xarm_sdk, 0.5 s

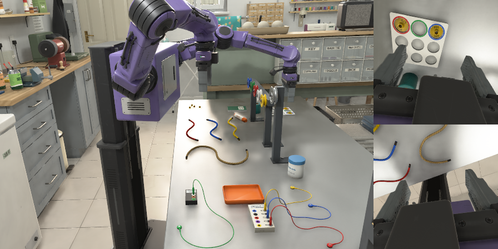R 283 -77 1078, 0 0 -100, 0 -100 0, 94. L 617 436 897, 0 1 -100, 20 -98 -1, 94. Base. Camera 467 -1198 1348, -21 91 -35, 98 21 -4
right.set_servo_cartesian([283.0, -77.4, 1077.7, -179.9, 0.1, 0.0])
right.set_gripper_position(850)
left.set_servo_cartesian([616.7, 436.2, 896.5, -179.6, -0.1, 11.7])
left.set_gripper_position(850)
base.move(0.0, 0.0, 0.0)

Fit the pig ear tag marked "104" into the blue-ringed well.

right.set_servo_cartesian([283.1, -77.2, 1077.8, -179.9, 0.0, 0.0])
left.set_servo_cartesian([603.9, 432.6, 919.8, -179.6, 0.4, 11.7])
base.move(0.1, 0.0, 0.0)
